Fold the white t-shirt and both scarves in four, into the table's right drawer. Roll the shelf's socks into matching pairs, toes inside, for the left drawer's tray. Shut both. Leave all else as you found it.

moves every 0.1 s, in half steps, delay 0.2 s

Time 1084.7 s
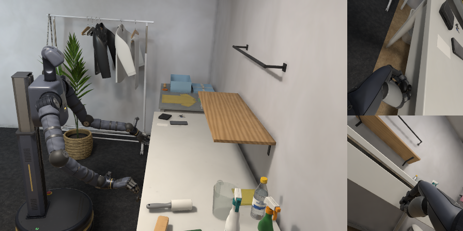C520 R462755612578562492562422494000t514540625i522549625m504550625r488551622l473553609e365687584 L473752780594529482507431428017t515468623i521437624m503436624r487438622l473437610e351712765

R506498503 L504504502
R506498503 L502504502
R504498502 L502504502
R504500504 L504504500
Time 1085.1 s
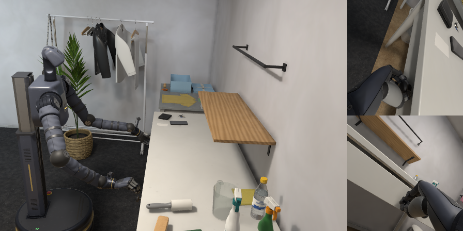C520 R464755612578562492562422494000t514540625i522549625m504550625r488551622l473553609e365688585 L475752780594529482507431428017t515468623i521437624m503436624r487438622l473437610e353711765

hold
R502500504
hold
hold
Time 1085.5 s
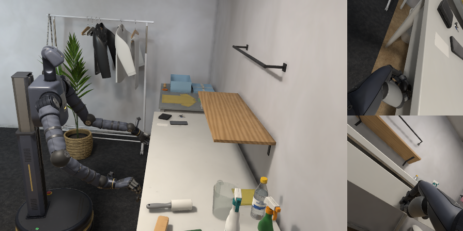C520 R464755612578562492562422494000t514540625i522549625m504550625r488551622l473553609e366688585 L475752780594529482507431428017t515468623i521437624m503436624r487438622l473437610e353711764

hold
hold
R498500502
R496500502t501504499
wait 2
L502504500
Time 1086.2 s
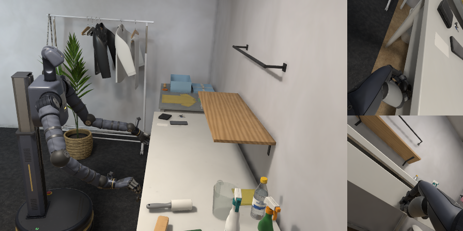C520 R464755612578562492562422494000t514540625i522549625m504550625r488551622l473553609e365688585 L475752780594529482507431428017t515468623i521437624m503436624r487438622l473437610e353711764

Rt500503499
hold
R500500502
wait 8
Ri500501500
Rt500504499
hold
hold
Ri500502500
Rt501503499
hold
hold
Rt500504499
hold
hold
hold
hold
hold
hold
Rt501503499
hold
hold
hold
hold
R502502504499500492500t500504499
R504504504498500484500 Lt502477492i499510498m501512494
R504506504498500480500 Lt500492498i500503499m501504498
R504504502498500480500 Lt500501500i500499500m500499500r500499500l500499500
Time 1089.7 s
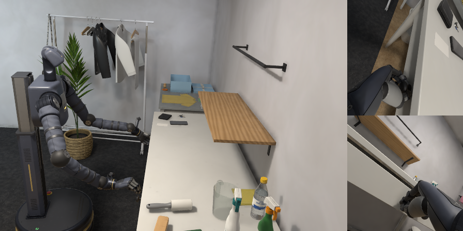C520 R465755612581558492557418495000t514540625i521549625m504550625r488551622l473553609e366690587 L476752780594529482507431428017t515468623i521437624m503436624r487438622l473437610e354711764

R504506502498500482500 Lt500502500i500498500m500498500r500497500l500497500
R506506503500500484500 L502506502t500501500i500500501m500500499r500499500l500499500
R508502505499500488500 Lt500502500i500499500m500499499r500498500l500498500
R508500505 Lt500507501i500494501m500495500r500493500l500493500
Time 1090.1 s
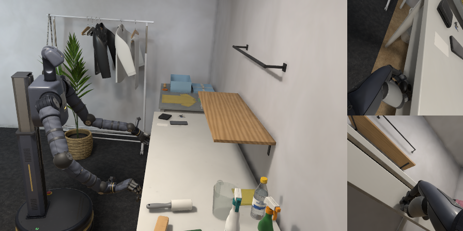C520 R466756611588546491546411495000t514540625i521549625m504550625r488551622l473553609e367695593 L476752780594529481506431428020t515470623i521436624m504433625r487436622l473435610e353711765

R510500503 Lt500509501i500490501m500493500r500490500l500490500
R512500501t501503499 Lt500511502i500488502m500494501
R516502502 Lt500511501i500490501r500494500l500494499
R516502502i501504501 Lt501512501m500498500r500496500l500496500
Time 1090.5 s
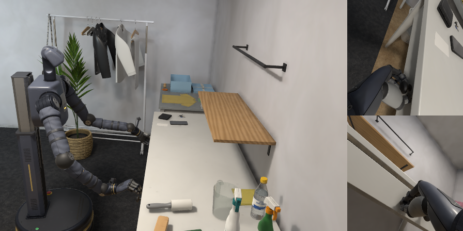C520 R468755612590543491543410496000t513539625i521548625m504550625r488551622l473553609e368696595 L475753780594529481506431428034t515476623i521427625m504427625r487428622l473426610e354711765

R516502502 Lt501511501i500498500
R514502501 Lt502511501m500497500r500497500l499497500
R514502503 L502502502i500501500
R514502503
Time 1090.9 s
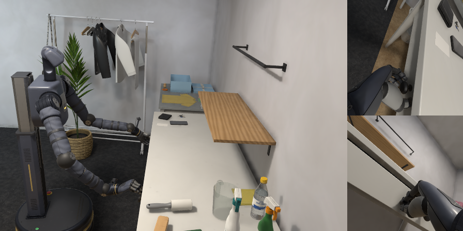C520 R470756612590543491543410496000t514539625i521548625m504550625r488551622l473553609e369697597 L475753780594529481507431428047t514485624i521422626m503425625r487424622l473422610e353711765

R514500503 Ll500499500
R514500503 Lt502501500
R512502503500500500500 Lt503500500
R512502503t500504498i501504501 Lt502499500i500501500
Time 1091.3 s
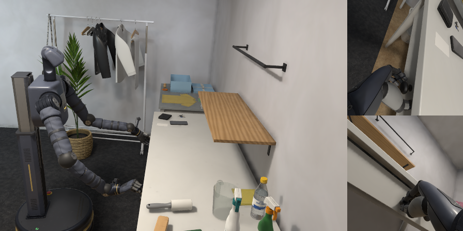C520 R473756612590543491543410496000t514539625i521548625m504550625r488551622l473553609e371697598 L475753780594529481506431428052t514489625i521423626m503423625r487422622l472420609e353711765

R510500503 L502504502t502490499i500505499m501502499
R510500503 Lt502481498i500509499m501504499
R508500503t501505498i500503500 Lt502476496i500510498m500506499
R508500505 Lt500502501i500495501m500498501
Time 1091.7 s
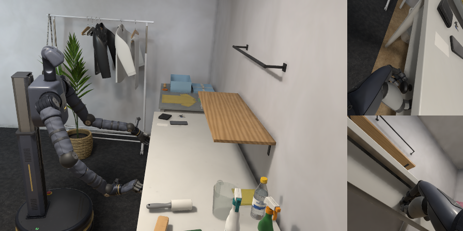C520 R475756612590543492543410496000t513539624i522548625m504550625r488551622l473553609e372698599 L475752780594529481506431428041t515482624i521427625m504424625r487422622l472420609e353711765

R506500505 Li500492501
R504498502 L498504502t499515502i500491501
Ri501502500 Lt500512501i500497500
L500504502t500509500
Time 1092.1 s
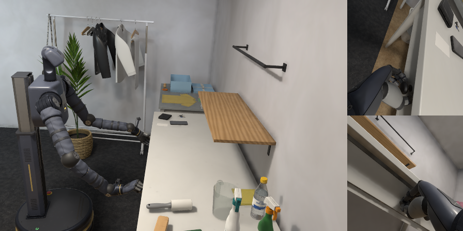C520 R477756612590543491543410496000t513540623i521549625m504550625r488551622l473553609e373698601 L475753780594529481507431428043t514481625i521423626m504423625r487422622l472420609e353711765

Lt501506500
R498500504
Lt501500500
Lt501499500
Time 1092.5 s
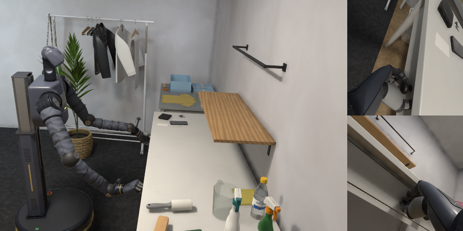C520 R477756612590543491543410496000t514540623i522549625m504550625r488551622l473553609e373698601 L475753780594529481507431428052t515489625i521422625m504423625r487422622l472420609e353711765

Lt501498500
Lt501497500
Lt501496500
hold
Lt501496500
L500504502
Lt501497499
hold
R500498502 Lt499500500
R502498502i500502500
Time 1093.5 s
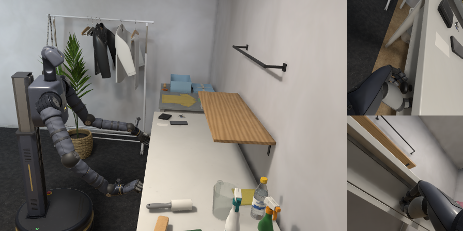C520 R477756612590543491543410496000t514540623i522549625m504550625r488551622l473553609e373698601 L475753780594529481507431428045t516483624i521422625m504423625r487422622l472420609e353711765

R504498504
hold
hold
R494500501 L494504501t500501500r501499500
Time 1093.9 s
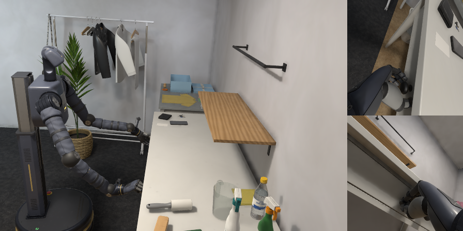C520 R477756612590543491543410496000t513540623i522548625m504550625r488551622l473553609e373698601 L475753780594529481507431428046t515484624i521422625m504423625r487422622l472420609e353711765

R488500501i501503501 L488504503e489508491
R482498500t501502500i501507502m500501500r500501500l500501500 L484504502
R478498502t500498500i501508501m500504500r500504500l500504500e497496492 L482502502
R478500502t500494500i501512502m500507500r500506500l500506500 L482504500
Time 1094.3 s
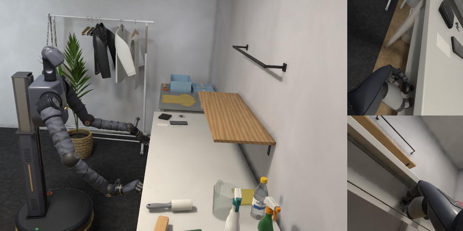C520 R476756611590543491543410496000t514540623i522550625m504550625r488551622l473553609e372698600 L473753780594529481507431428047t515484624i521422625m504423625r488422622l472420609e350712766

R478498504t500495500i500507500m500505500r500504500l500504500 L482502502m500499500l500499500
R476500504t501495500i500509500m500505500r500504500l500504500 L480504502
R476498504t501497500i499507499m500504500r500504500l500504500 L478502502t500501500i500499500m500498500r500499500l500499500
R476498504t501497501i499504499m500504500r500504500l500504500 L478504502l500499500
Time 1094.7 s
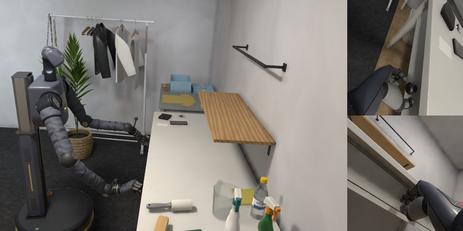C520 R471756612590543491543410496007t514535624i522557626m504556625r488557622l473559609e370697597 L469752780594529481507431428047t515484624i521422625m504422626r488422622l472419609e346715766

R474498501500498502500t500496500i499504499m500505500r500505500l500505500 L478504502t500503500i500497500m500497500r500497500l500497500
R472498503500498504500t500495500i500504499m500506500r500506500l500506500 L474504501
R469498505499496506500t500496500 L472500501t500504500i500496500m500497500r500496500l500497500
R467496505501496506500t501493500i500506500m500507500r500507500l500507500 L470500501l500498500
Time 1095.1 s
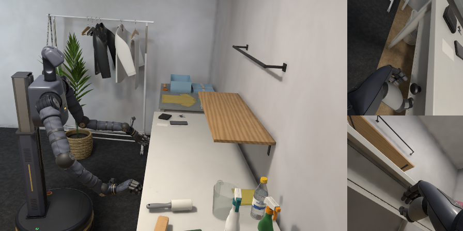C520 R466756612589545492545411496017t514531624i521563625m504562625r488563622l473565609e367695593 L464752780594529481507431428052t515487624i521420625m504419626r488419622l472417609e341717766

R468494503502496504500t501495500i500504500 L470500503t501504500i500496500m500497500r500497500l500497500
R467494505500496504500t501492500i500508500m500508500r500508500l500508500 L470500503m500497500r500497500l500497500e473510489
R467494505499496506500t500496500i500504500m500504500r500504500l500504500 L470500501t500503500i500497500m500496500r500497500l500497500e475508490
R469492505499494506500t500493500i500507500m500507500r500507500l500507500 L470500499t500503500i500497500r500497500
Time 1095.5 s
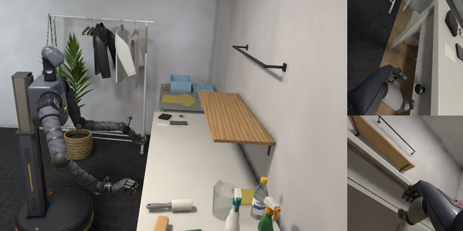C520 R459755612587548495548412497030t515524624i521570625m504569625r488570622l473572609e364692587 L457752780594529481507431428059t515490624i521416625m504416625r488416622l472413609e334719767

R469494505499494506500i500503500m500504500r500504500l500504500 L472498499t500504500i500497500m500497500r500497500l500498499
R469492505499492506500t500493500i500507500m500507500r500507500l500507500 L472498499t500503500
R469490505499492508500t500496500i500503500m500504500r500503500l500503500 L472496501t500503500i500497500m500497500r500497500l500497499
R469488507499492508500t500494500i500506500m500506500r500506500l500506500 L472496501t500502500
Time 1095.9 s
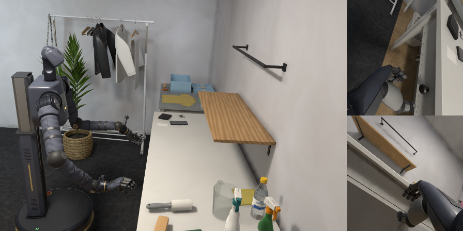C520 R452753613585552499552415500044t515517624i521576625m504576625r488577622l473579610e361687582 L451750780594529481507431428067t515494624i521413625m504413625r488412622l472411609e327721767

R469488509499492508500i500503500m500503500r500503500l500503500 L470496499t500503500i500496500m500496500r500496500l500497499
R469486509499492508500t500494500i500506500m500506500r500506500l500504500 L472494499
R471484509499492506500t500497500i500503500m500503500r500503500l500502500 L472492499t500504500i500497500m500497500r500497500l500498499e477506486
R471484511499492506500t500494500i500506500m500506500r500506500l500504500 L472492499m500498500
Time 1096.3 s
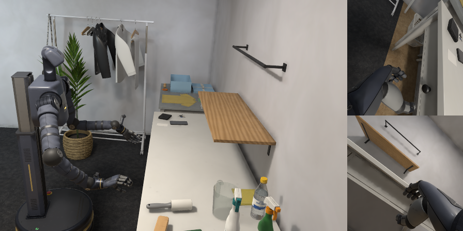C520 R446751614582558503557418503055t515512624i521582625m504582625r488582622l473584610e358681577 L444748780594529481507431428073t515497624i521409626m504409625r488408622l472407608e321722767

R471484513499492508500t500497500i500503500m500502500r500503500 L472490499t500503500i500497500m500497500r500497500l500498500
R471482513499494508500t500493500i499506500m500506500r500506500l500506499 L470490499t500502500
R471480511499494506500t500497500i499502500m500502500r500502500l500503499 L470490497t500503500i500497500m500497500r500497499l500497499
R471480513499492506500t500493500i500506500m500507500r500507500l500506498 L472490497
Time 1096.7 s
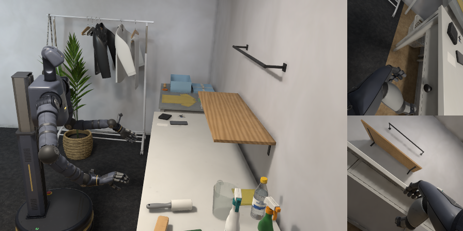C520 R439747616578562507562422507066t515506624i521587625m504587625r488588622l472589609e356675573 L438745779594529481507431428080t515500624i521406626m504406625r488405622l472405607e315723768

R471480513499492508500t500498500i500503500m500503500r500503500l500503499 L472488497t500503500i500497500m500497500r500497500l500496498
R471478513499492508500t500494500i500507500m500507500r500507500l500506497 L472486497e481502484
R470476515499492508500t500498500i500503500m500502500r500502500l500503499 L472486497t500503500i500497500m500497500r500497500l500497499
R470476517499492508500t500493500i500507500m500507500r500506500l500506497 L472484497
